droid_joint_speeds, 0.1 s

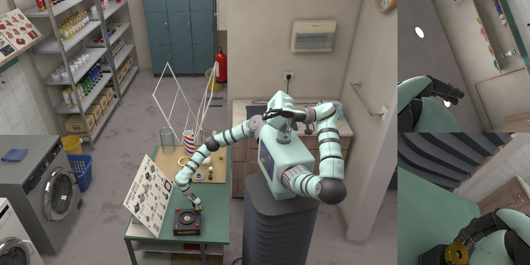R joints 54 31 -70 61 132 -88 -77, 420 -116 936, 0 0 -100, -65 76 0, 23, tips 12 21 104, 20 57 105, 6 56 105. L joints 160 92 -54 125 138 -133 52, 156 257 1711, 81 55 -21, -58 69 -44, 81, tips 13 10 103, 18 -89 104, 3 -90 105. Torso joints 443. Base. Camera 545 1124 2340, -11 -81 -57, -98 17 -6

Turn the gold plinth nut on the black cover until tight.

[-0.04, 0.06, 0.02, 0.09, -0.06, 0.15, 0.12, 0.90, 0.000, 0.000, 0.000, 0.000, 0.000, 0.000, 0.000, 0.000, 0.000, 0.01, 0.00, 0.00, 0.00, 0.01, -0.01, 0.00, 0.00, 0.000, 0.000, 0.000, 0.000, 0.000, 0.000, 0.000, 0.000, 0.000, 0.000, 0.000, 0.000, 0.00]
